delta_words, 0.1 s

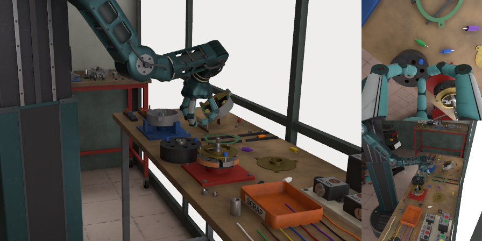R 56 383 1376, 1 100 1, 66 0 -76, 24, tips 0 -20 136, 18 10 136, -18 10 136. Base. Camera 480, 0 26 97, 100 -2 0

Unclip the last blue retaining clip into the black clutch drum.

R right 11 up 25 near 33 cw 13 open 1t500500500i500500500m499500500 B500500500
